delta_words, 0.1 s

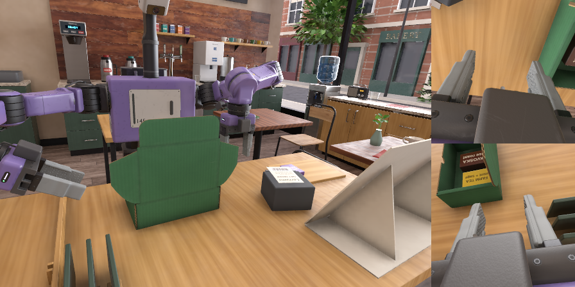R -262 247 451, 76 50 41, 48 0 -88, 52. L 74 272 737, 0 100 -1, -90 -1 -45, 69. Base. Camera 401, 2 31 95, 100 -5 0

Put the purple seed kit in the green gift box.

R right 0 tipaway 0 L right 70 down 4 away 41 tipaway 1 B500500500
